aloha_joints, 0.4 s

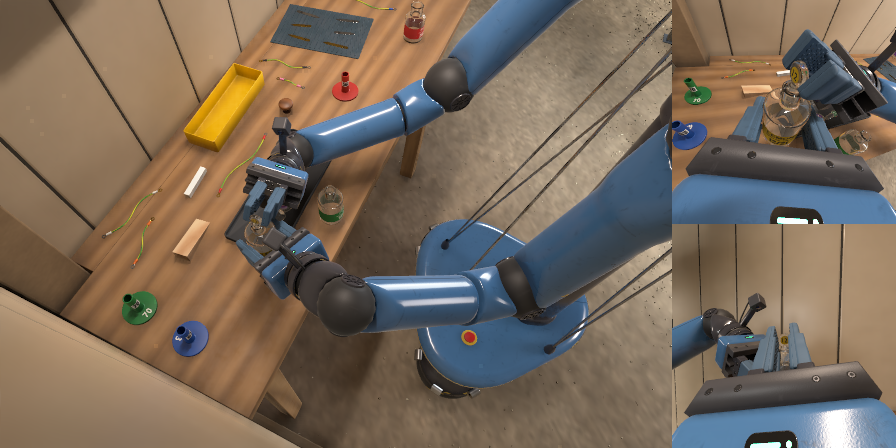R joints -25 33 52 124 -67 60, 589 207 222, 7 88 48, 97 -17 17, 17. L joints 20 10 112 54 -81 130, 597 214 151, 68 -60 -42, -67 -75 -1, 52. Torso joints 649. Base. Camera 431 532 801, 6 -48 -88, -100 -9 -2
[0.348, 0.172, 1.948, 0.938, -1.419, 2.271, 0.56, -0.433, 0.578, 0.911, 2.160, -1.168, 1.040, 0.19, 0.649, 0.000, 0.000, 0.000]

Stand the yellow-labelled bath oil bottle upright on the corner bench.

[0.349, 0.173, 1.952, 0.937, -1.421, 2.279, 0.46, -0.431, 0.571, 0.926, 2.145, -1.160, 1.057, 0.40, 0.649, 0.000, 0.000, 0.000]
